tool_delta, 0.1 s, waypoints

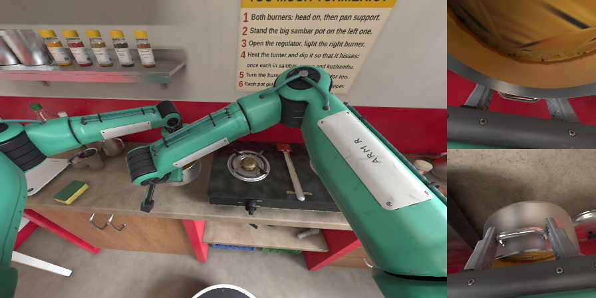R -184 435 344, -2 87 50, -100 1 -5, 62. L -199 440 565, -2 92 39, -100 1 -7, 62. Base. Head -1 40. Camera 1364, 0 65 76, 100 0 0

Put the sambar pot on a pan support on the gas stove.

R503481440500500500490 L510482439500501501490 B500501500 E503500
